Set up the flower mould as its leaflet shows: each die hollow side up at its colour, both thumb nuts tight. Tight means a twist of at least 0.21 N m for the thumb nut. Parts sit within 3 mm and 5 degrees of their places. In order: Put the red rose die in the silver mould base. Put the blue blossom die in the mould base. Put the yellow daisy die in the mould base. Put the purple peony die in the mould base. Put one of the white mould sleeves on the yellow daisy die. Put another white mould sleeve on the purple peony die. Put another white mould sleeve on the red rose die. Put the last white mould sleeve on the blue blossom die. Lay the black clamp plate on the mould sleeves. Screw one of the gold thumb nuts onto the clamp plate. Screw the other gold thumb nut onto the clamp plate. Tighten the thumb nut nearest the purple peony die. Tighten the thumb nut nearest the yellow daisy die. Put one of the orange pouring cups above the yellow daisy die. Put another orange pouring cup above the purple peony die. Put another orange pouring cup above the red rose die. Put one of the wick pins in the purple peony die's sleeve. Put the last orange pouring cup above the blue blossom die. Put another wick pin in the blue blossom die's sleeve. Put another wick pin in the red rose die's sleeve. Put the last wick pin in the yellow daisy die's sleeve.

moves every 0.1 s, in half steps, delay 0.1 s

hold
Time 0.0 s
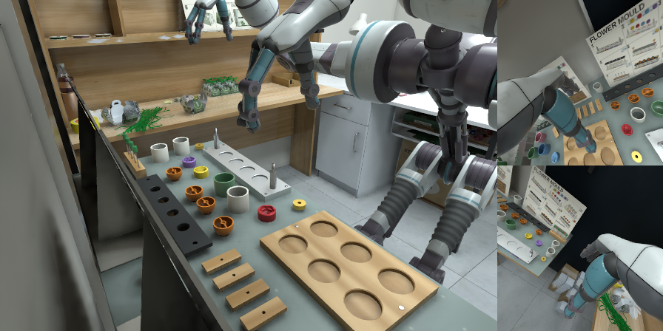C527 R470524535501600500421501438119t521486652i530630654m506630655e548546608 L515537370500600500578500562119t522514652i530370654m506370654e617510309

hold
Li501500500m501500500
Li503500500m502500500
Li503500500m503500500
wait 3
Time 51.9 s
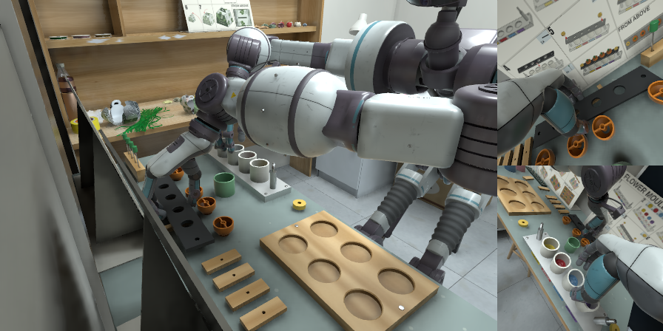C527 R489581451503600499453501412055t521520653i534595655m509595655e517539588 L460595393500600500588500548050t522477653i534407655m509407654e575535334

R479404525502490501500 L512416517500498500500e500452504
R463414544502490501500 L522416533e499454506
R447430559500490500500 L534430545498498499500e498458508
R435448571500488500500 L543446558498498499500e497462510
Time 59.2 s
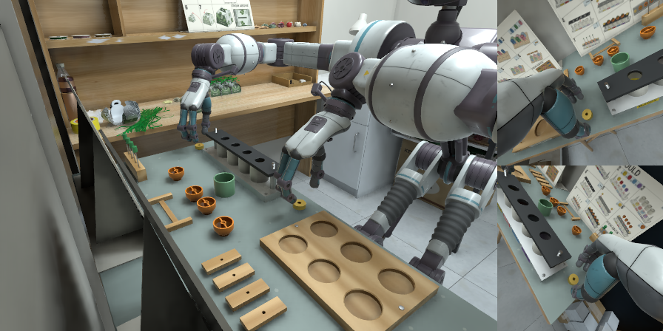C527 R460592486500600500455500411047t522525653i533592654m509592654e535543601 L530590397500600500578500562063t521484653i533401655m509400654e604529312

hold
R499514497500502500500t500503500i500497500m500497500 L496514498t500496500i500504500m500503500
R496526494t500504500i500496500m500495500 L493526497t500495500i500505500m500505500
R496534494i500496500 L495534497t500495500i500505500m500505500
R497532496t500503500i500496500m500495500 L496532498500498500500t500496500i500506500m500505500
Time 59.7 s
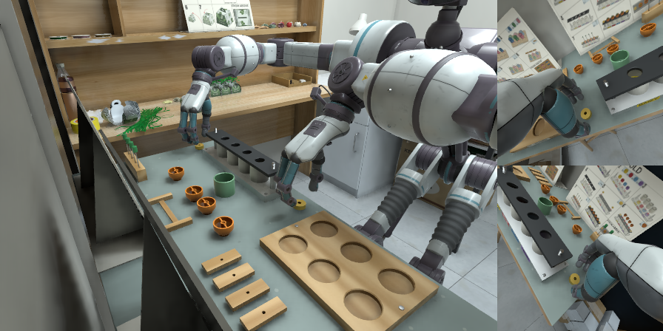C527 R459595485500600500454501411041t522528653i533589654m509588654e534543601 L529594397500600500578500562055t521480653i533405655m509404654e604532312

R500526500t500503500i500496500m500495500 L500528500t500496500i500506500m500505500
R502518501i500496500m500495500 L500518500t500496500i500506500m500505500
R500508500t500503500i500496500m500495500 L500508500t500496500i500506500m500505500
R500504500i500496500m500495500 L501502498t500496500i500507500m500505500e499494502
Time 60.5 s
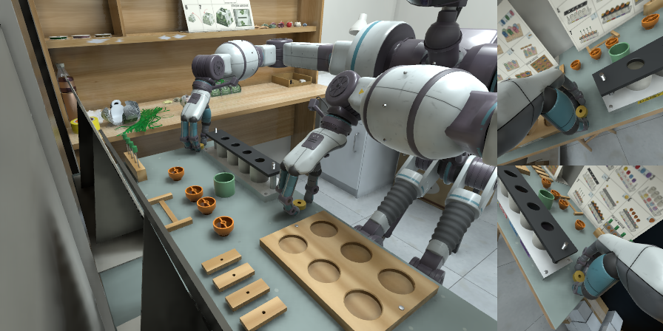C527 R459601485500600500454500411024t521533653i533579654m509576655e534544601 L529599396500600499578500563032t522470653i533421655m509416654e603534312

Rt500499500i501500500m501500500 Lt500495500i500507500m500505500
Rt500504499i500499499m500499498 Lt499495500i500502499m500505500
Rt501509498i499497499m500497498 Lt500500499m500505500
Rt501512498i499495499m499495498 Lm500505500
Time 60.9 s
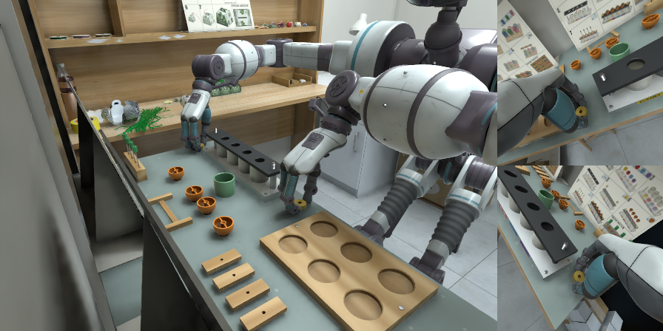C527 R459601485500600500454500411023t521534653i534578654m509575654e534544601 L529599396500600500578500563023t521467654i534425655m509423655e603534312

Rt501511498 Lt501495499i500503499m500500499
Ri499494498m500494498 Lt500489499i499504499m500501499
Rt501511497 Lt500487498i499505499m500502499
Li499506499m500504499
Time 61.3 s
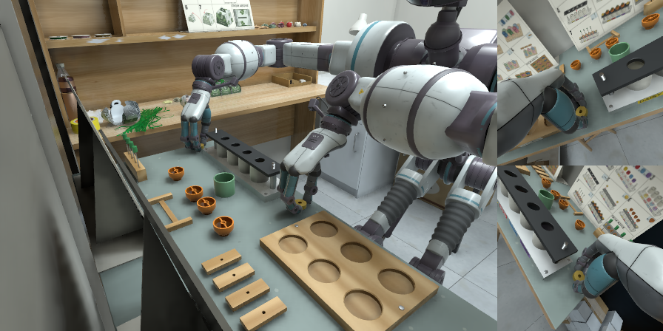C527 R459601485500600500454500411020t522535653i533577654m509575654e534544601 L529599396500600499578500563022t521466653i534425655m509423654e603534312

R500498500 L500498500t501490498
R500488500 L500486500m499505498
R500478500501498498500 L500470500t502490498i499506498
R500462500501486498500 L499448502
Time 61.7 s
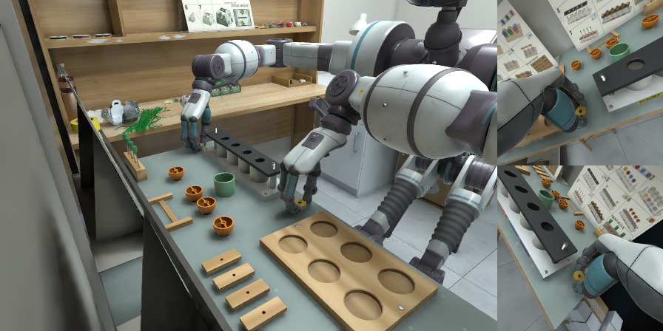C527 R459599485500600500454500411020t522536653i533577654m509575654e534544601 L529597396500600500578500563021t520465653i534425655m509423655e603533312

R503450499500472500500 L496432503t502489498i499506498e499458506
R504438497500464500500 L491420509e492448512
R507434495501462498500 L484416519e482446518
R512434493501462498500 L470426534t502488497m500505498e464452529
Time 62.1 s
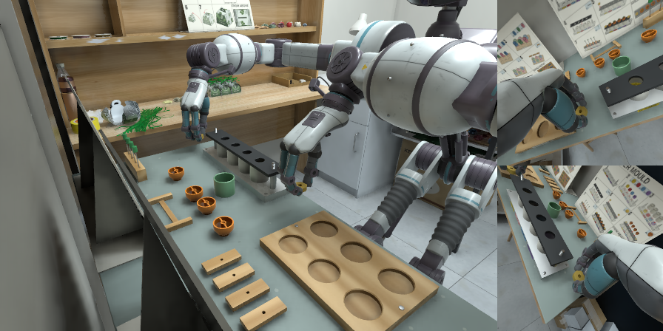C527 R460588484500600500472501404020t522536653i533577654m509575654e530544599 L528583398500600500578501563021t520465654i534425655m509423654e602524313

R519438487501462498500 L457442548i499507498e447458541
R531448482499462497500 L454470555498500499500
R543460474499460497500 L454486555i498507498
R549480472501460498500 L463506544499500502500t502487497m500506498
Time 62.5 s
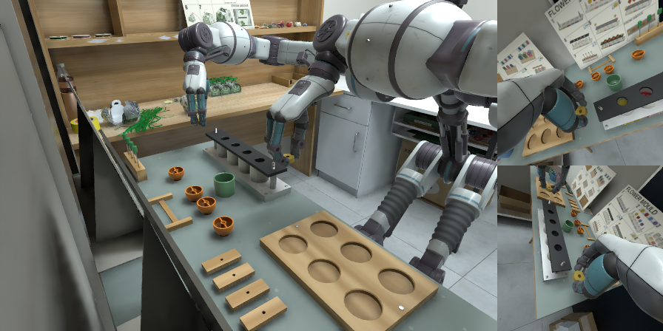C527 R465576481501600500499500400020t522536653i533577654m509575654e526541595 L520573407500600499578500563020t521465653i535426655m509423654e590518323

R547494471501462498500 L473512529
R538506476501466498500 L488512512
R526512483501470498500
R512510493501482498500
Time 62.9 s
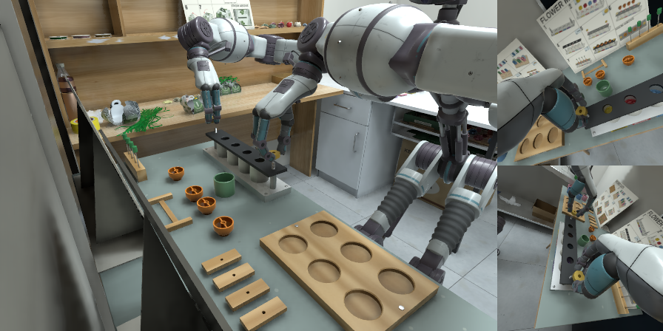C527 R473576476501600501525500403020t522536653i533577654m509575654e521539592 L515574413500600499577501563020t521465653i534425655m509423655e585519326

hold
hold
hold
R501504498497500501500 L500504500502500501500
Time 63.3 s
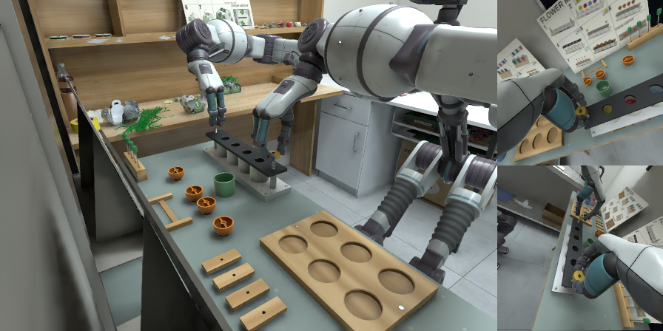C527 R474576476502600501530500405020t522536653i533577654m509575654e521539591 L515574413499600499578501563020t521465653i534425655m509423655e586519326

R501508498 L500510500504500500500
R502510501 L500512500
R500510500 L500510500
R500512500 L500510500
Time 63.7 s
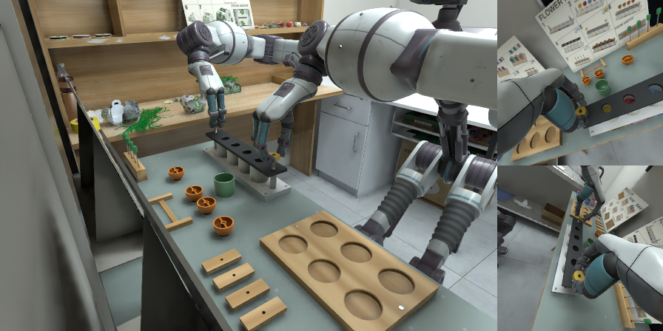C527 R474578475501600500530499405020t522536653i533577654m509575654e521540592 L515576413499600501578500563020t521465653i534425655m509423655e586521325

R500512500 L500512500e500498500
R500514500 L500516500
R500516500 L500516500
L500510500
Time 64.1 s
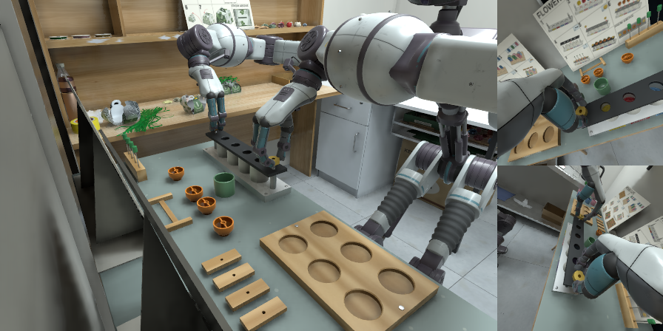C527 R474581475501600500530499405020t522536653i533577654m509575654e522540592 L515579413499600501578500563020t521465653i534425655m509423655e586522325

R500504500
hold
hold
R500502500500536500500t500514497i500493499m499494498 L500502500500536500500t503484496i499509497m499507497
R499502502500572500500t501524493i499489497m499489496 L500502500500574500500t504475492i498513495m499512495e565516447
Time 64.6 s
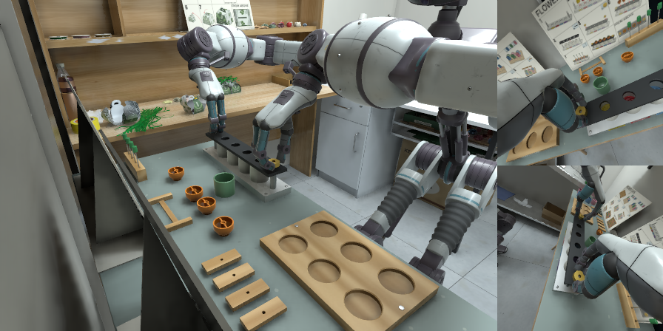C527 R474582475501600500528500404020t522535653i533577654m509574654e523541593 L515580413499600501579500562020t520465653i534426655m509423654e588523324

R501500503499590502500t502529490i498486495m499487494 L503500499500590500500t505469489i497515494m499514493
R501502503499588502500e550508535 L500500500502588501500
R499502502499584502500t504529490i498485495m499485494 L500500500502584501500t504470490i497517494m499515494e569522453
R499500502499582502500e525500517 L501500498502582501500e559506464
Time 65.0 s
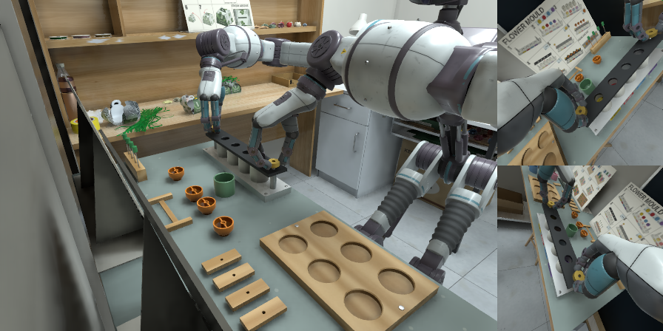C527 R474582476501600500468500405018t520537653i534576654m509574654e533543600 L515580413501600500600499505018t522464653i533426655m508424654e602527313

R501500503499580502500 L499500497502580501500
R501502503499578502500 L499500497503578499500
R500500500499564502500 L499500497503564499500e519520487
R500500500499536502500 L498500499502534501500
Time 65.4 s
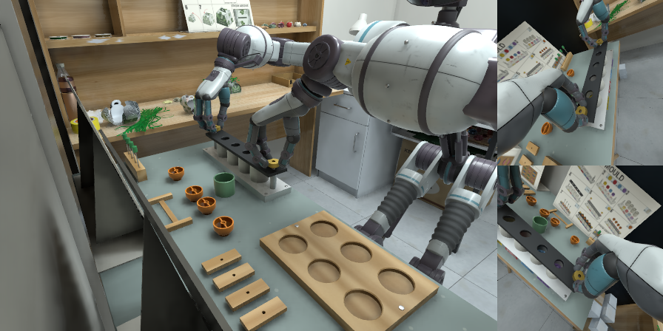C527 R474582476501600499423500436018t520537653i535576654m508574655e533543600 L515580413501600500587499451018t522464653i534426655m508425654e608529309

L498500499502510501500t502470490
hold
Rt505529490
R495500496502496501500t503517496i498492498m500492497 L495500502500498500500t501483495i498510497m501507497
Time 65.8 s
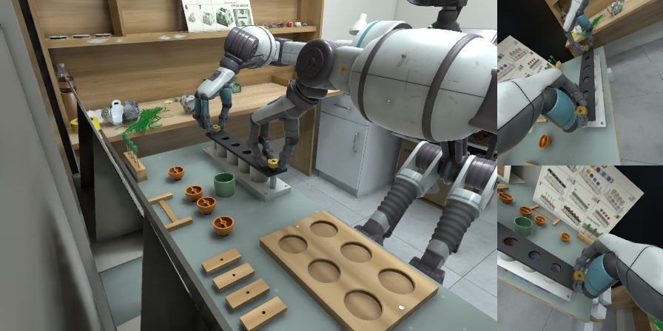C527 R474582476500600499417499444018t520537653i535576654m508574655e533543600 L515580413500600500583500444017t521464653i535426655m507425654e609530309

R489500486499490502500t500502500i500499500m500499500 L486502507501490503500t501498500i500501500m500501500
R486500473498484504500t499500500i500501500m500501500 L472502507502484505500t501500500i500499500m500499500
R490502464496480505500t500502499 L463502498501482507500t501498499i500497500
R490504460496478503500i500503500m500503500 L459504494502482505500i500497500m500497500
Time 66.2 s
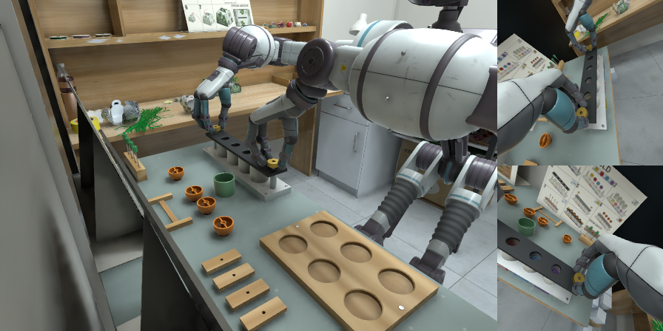C527 R474581473498600499422498437028t518526654i535576654m508573655e530542598 L513580414498600501587502450028t522474655i535427655m508426654e607530310

R485504462496480503500t502510498i500503500 L458504495503482504500t500490498i500497500
R477504469499480502500t501510498i500505500m500505500 L462504506501482503500t503490498i500495500m499495500
R471504482499480502500t498508498i500508500m500511500 L470504517501482503500t505492498i500490500m500492500e472490517
R471500495497478501500t496500498i500510500m500514500 L483500527500482500500t506498499i499488500m501489501
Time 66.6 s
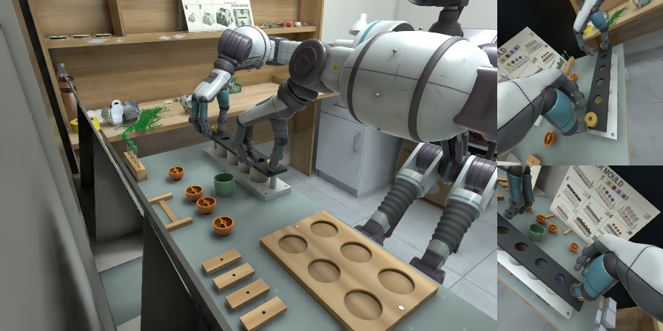C527 R471582466498600498432497427029t525530653i535580654m508578654e525541595 L505580413496600501592504461031t517472653i534422655m507421654e603530312

R476500508498478499500t495494499i499509500m500511500 L497500530500480500500t507503500i499489500m501490501
R481500517498480499500t494491500 L509500528500480500500t508506501m501493500
R488502525500480500500t493488501 L518502522499480502500t508510502
R499502530499480502500t492485502 L527504513499482502500t507513502
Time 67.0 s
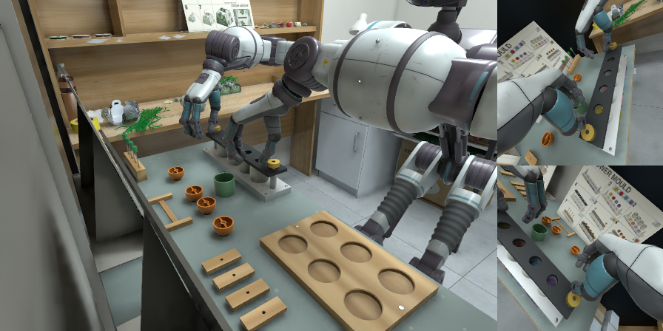C527 R466582466498600497443496418036t524535651i534591654m509591655e526542595 L504580417496600501596504474036t521466651i534409655m508410654e598528315

R512502530500478500500t494482502 L532504502500482500500t504516502
R525504526500478500500t498481503 L532502489500480500500t500517502
R533502514500480500500t502486502e521500517 L525502474498480499500t496514501e519488489
R535500501500480500500t504493501 L516502468498482499500t494508501
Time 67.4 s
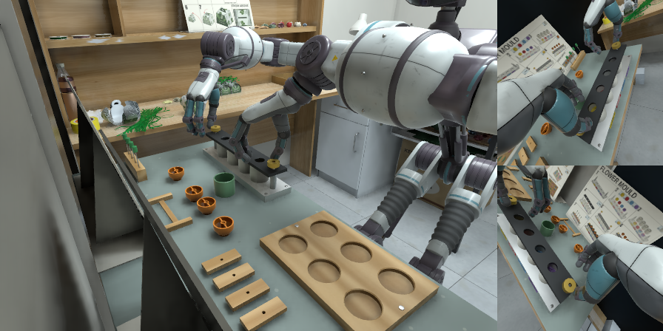C527 R469582472498600496456496411053t516518653i534591654m509591655e531543599 L509580417496600501599505487051t528480653i534409655m509409654e600527314

R531500491500480500500t504505500 L503500466500482500500t495498500
R526502483501480498500t504510500 L491502469500482500500t496494500
R518502476499480497500 L482500473500482500500t498492500
R509500471499480497500t502510500 L476500482498482499500t498491499
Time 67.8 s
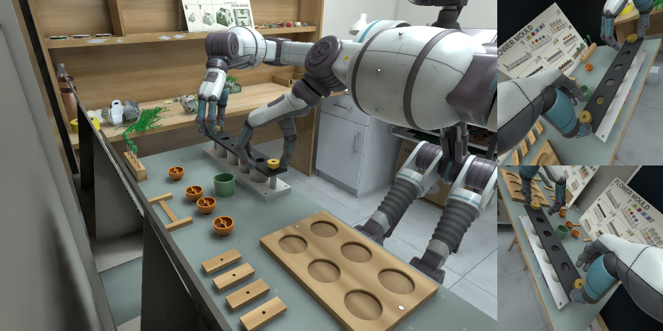C527 R476582470499600496469496405054t520517654i534591654m509591655e530542598 L510580410496600500600504500055t522484654i534409655m509409654e602527313

R498500468500480500500t501512499 L469500492498482499500t499488499
R484500473500480500500t499513499 L468500502499482502500t501487499
R476502482500480500500t496512498 L473500516499482502500t505487499e464486525
R471502495500480500500t493508499 L483502525500482500500t508489499
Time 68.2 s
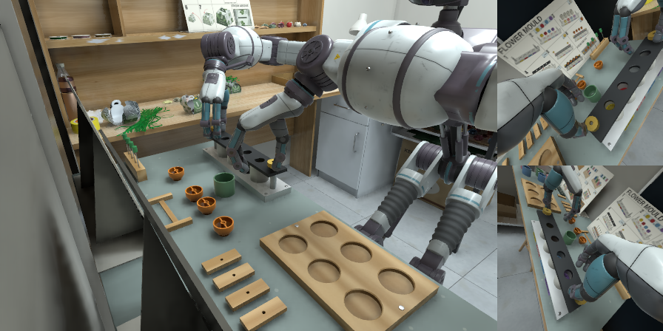C527 R476582464500600496482496402043t528527653i534591654m509591655e523541594 L505580408495600499599505513047t514477653i534409655m509409654e597525316

R473502509498480499500t492502499 L496502531500482500500t510494500
R478502518498480499500t493497500 L510502529500480500500t510501501
R488502525500480500500t494492501 L520502523498480499500t508506502
R500502529500480500500t496489502 L527502513498482499500t505510502
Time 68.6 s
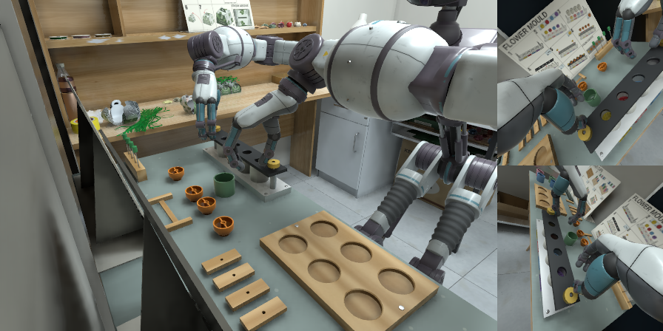C527 R471582465500600496496496400033t520538651i534591654m509591655e522540592 L504580413496600499597504525034t524463651i534409655m509409654e591524321

R509502531500480500500t499486502 L533504500497482501500t501512502
R522502528500480500500t503484502 L532502489499482502500t497514502
R533500520501480498500t507486502 L528502478500482500500t493515502e512490493
R537500507501480498500t509492502 L520502467499482497500t491512501e512490493
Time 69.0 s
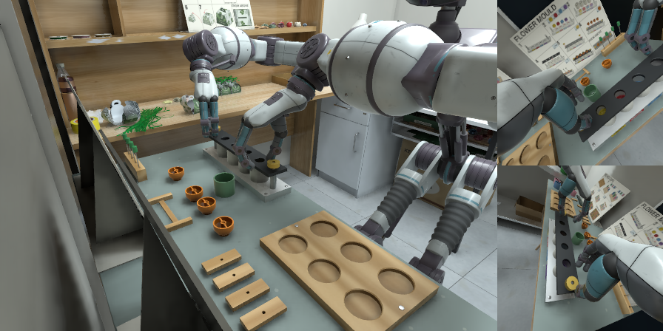C527 R473582471500600495511495401047t514523652i534591654m509591655e524541594 L509580413495600498592505538044t531474653i534409655m509409654e591523321

R537500493501480498500t509498501 L507500461498482499500t490506500
R530502483501480498500t506503500 L493502463498482499500t490499500
R517500477500480500500t503505500 L483500472500482500500t492495500
R508500475500482500500t500508500 L476502484500482500500t496492500
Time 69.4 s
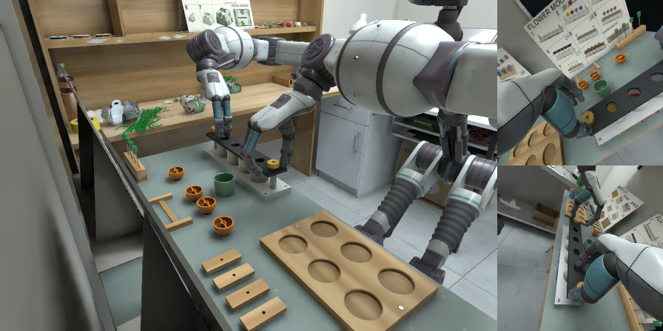C527 R480582470502600495525495403054t525517654i534591654m509591655e522541593 L511580406496600497587505550056t519486654i534409655m509409654e593523320

R497500474500482500500t498509499 L473500496500482500500t500490499
R487500476501480498500t495510499 L473500505498482499500t504490499
R477502482500478500500t493509499 L475500515500482500500t509490500e463492531
R469502494500478500500t490504499 L483502525500482500500t512492500e462488533
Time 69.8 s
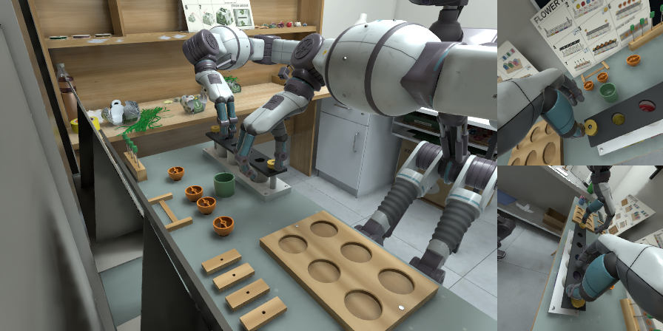C527 R481582465503600496538495407043t531527653i534591654m509591655e516539587 L507580404497600497580505560048t509477652i534409655m509409654e588522324

R469504509500478500500t488499500 L495502533500480500500t514496501e462492533
R474504521500480500500t490494500 L509502533498480499500t514503502e467484531
R485504531500480500500t493490501 L522504528498480499500t512510503e475470528
R499502535500480500500t498487502 L532504517498482499500t508516503e487450523
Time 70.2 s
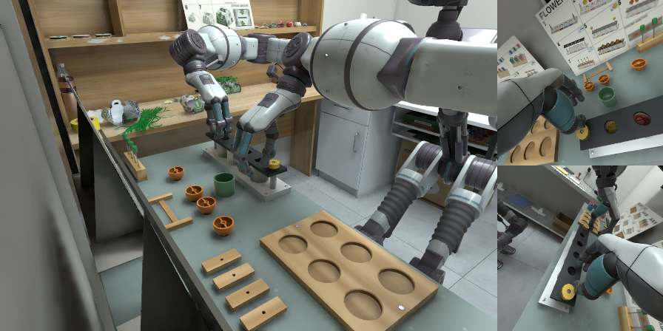C527 R476582466503600496551495414035t517535651i534591654m509591655e513537584 L506580409497600497571505570031t523460651i534409655m509409654e582518329

R510502536500480500500t501487502 L538504505498482499500t502519503e499444517
R515500529503484499500t506490502e506504505 L533500496500486500500t496518502e506446512
R511500514503492499500t509495501 L520502494500492500500t495513501e506468505
Rt509500501 Lt494507500e503488504
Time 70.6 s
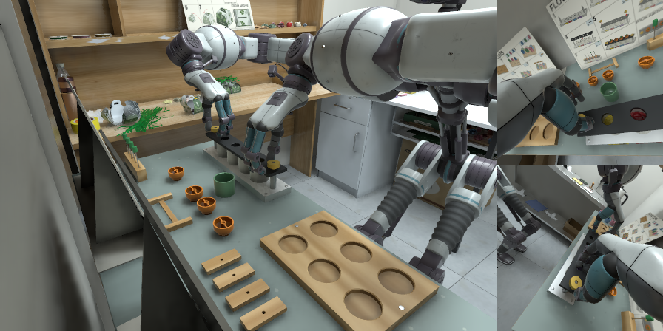C527 R477582473503600497561495421052t515519653i534591654m509591655e514538586 L512580410497600496563505578051t531480654i534409655m509409654e583509332

R499498497t507504500 Lt492500500
Rt505506500 Lt493493499
Rt503508500 Lt495491499
R502500501t502508499 Lt497490499
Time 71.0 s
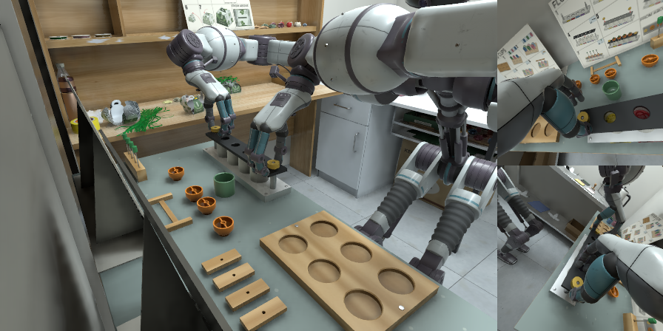C527 R477582472503600497561495421052t523518654i534591654m509591655e514539585 L512581409497600496563505578053t523482654i534409655m509409654e583509332

R503500499t501509499 Lt498490499
R511500501t501509499 L505500489t498490499
R523500502t500510499 L509500477t498489499
R530500497t501511499 L506500469t498488499
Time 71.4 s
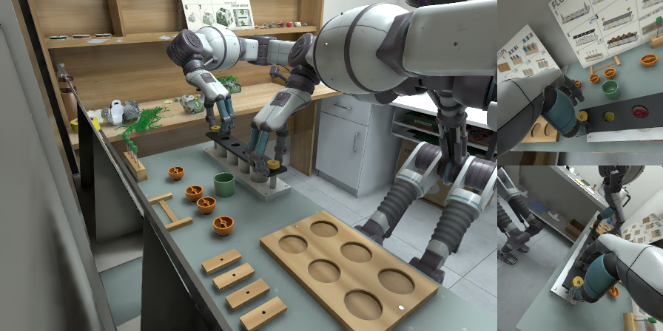C527 R478582473503600497561495421050t523520654i534591654m509591655e515539587 L513581409497600496563505578051t522480654i534409655m509409654e584509331

R530500488t500512499 L497500465t498486499
R520502476 L484502468t501485499
R510502469t497510498 L474502476t504486499
R497502470t495506499 L469502492t506490499
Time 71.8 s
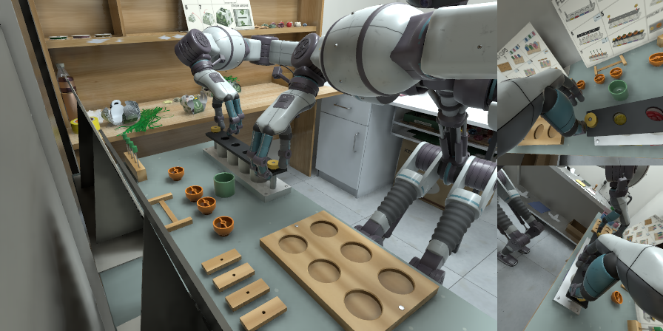C527 R484582471503600497561496421041t526529653i534591654m509591655e515539586 L513580403497600496563505578043t516472653i534409655m509409654e587510328

R486502473t494501499 L470502503t506496499
R476502480t494497500 L475502515t505501500e483494516
R473502487t494494500 L481502522t503504500
R470502499t495492501 L492502527t503507501
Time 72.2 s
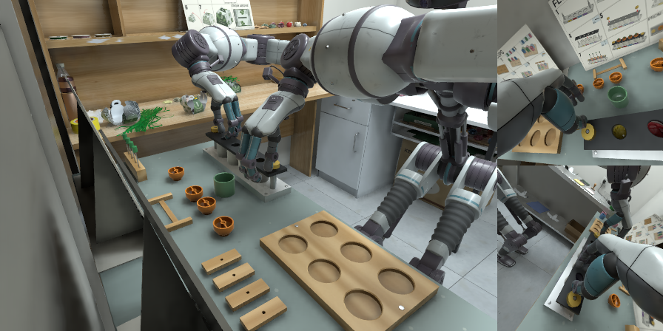C527 R481582466504600497561496421035t523536651i534591654m509591655e511538582 L507580404497600496563505578035t522464652i534409655m509409654e584510331

R471502510t496490502 L500502529t501509501
R476504522t498488502 L512502526t500511502
R485504531t500486502 L521502521t499514502
R498502532t503486502 L529502514t496516502
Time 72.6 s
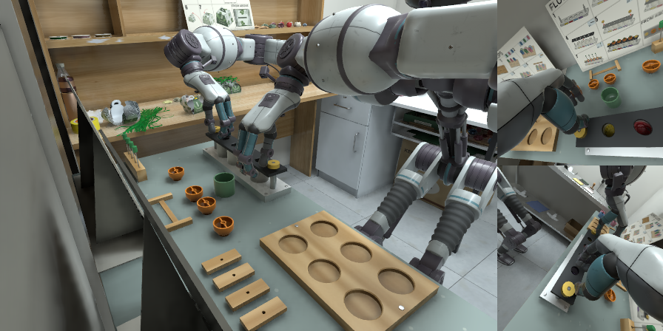C527 R476582467503600497562495421039t515531652i534591654m509591655e511538583 L507580408497600496562505578035t528464651i534409655m509409654e581510333

R511502532t507489502 L533502505t492517502
R523500522t508495501 L533502491t490513501
R528500511t508500500 L526500477t490506500e523496480
R527500500t505503500 L514502471t492500500e526492477
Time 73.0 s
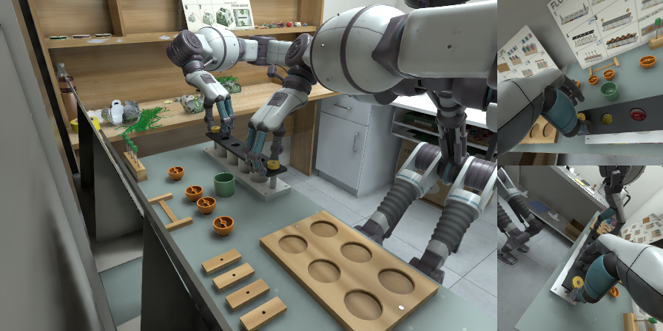C527 R479582473503600497561495421054t520516654i534591654m509591655e515540587 L513581409497600496563505578053t522483654i534409655m509409654e584510331

R525500490t503507500 L501502470t496497500e523496480
R518502480t501508499 L491502473t499494500
R510500474t499509499 L482500478t501493500
R501500470t496511499 L475502488t503491500
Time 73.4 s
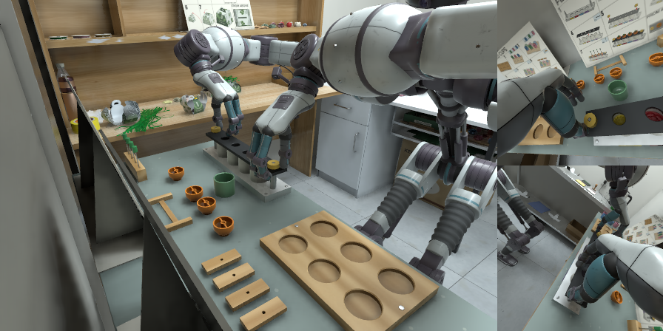C527 R483582471503600497561496421053t527518654i534591654m509591655e515539586 L513581404497600496563505578054t515484654i534409655m509409654e587509328

R488500470t494510499 L469502494t506490500
R476502475t491507499 L470502508t509490500
R467504486t489502499 L471502519t513491500
R464504501t491497500 L481502531t514496500
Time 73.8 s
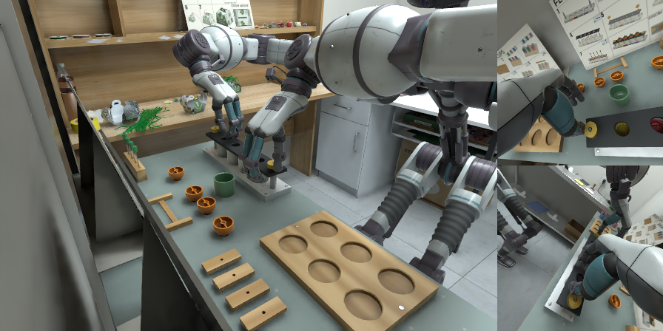C527 R482582465504600497561496421038t525532652i534591654m509591655e511538582 L508581402497600496563505577041t513471652i534409655m509409654e585510330

R467504513t493494501 L490502535t513503501
R476502522t496491501 L484500532t508508501e474496527
R486502529t500489502 L474496527t504510501e473496529
R498502532t503489502 L495496533t498506501e481492522
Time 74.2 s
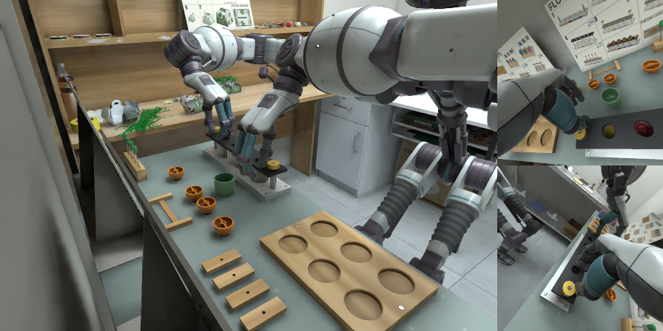C527 R476582468503600497561495421038t514532651i534591654m509591655e511538583 L504581408497600496563505578041t527471653i534409655m509409654e579510335

R507502532t507490502 L531498542t495503500e486496515
R502500532503500504500t510494502 L561502525504500497500t494501500e505502494
R489500532506500505500t511498501e511502510 L567502499507500495500e527504471
R488502521507500503500t506502500 L547506485
